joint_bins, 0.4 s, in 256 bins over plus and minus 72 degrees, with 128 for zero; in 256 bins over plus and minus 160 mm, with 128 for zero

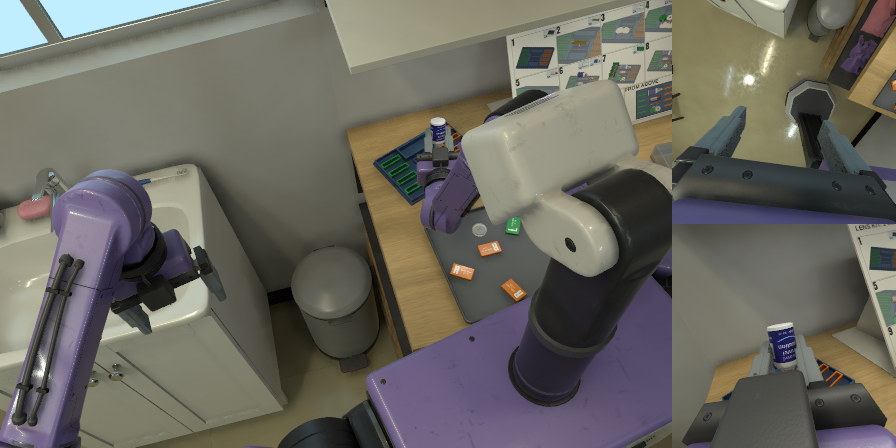R joints 108 -12 8 90 -111 -92 -167, 656 -223 928, 89 -45 -3, -45 -89 0, 31. L joints 159 80 60 120 9 -158 -67, 340 341 1205, 0 0 -100, 0 -100 0, 94. Torso joints 768. Base. Camera -71 197 1827, 56 -12 -82, -39 -91 -14

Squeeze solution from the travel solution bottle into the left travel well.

128 128 128 128 128 128 128 3 128 128 128 128 128 128 128 255 128 128 128 128
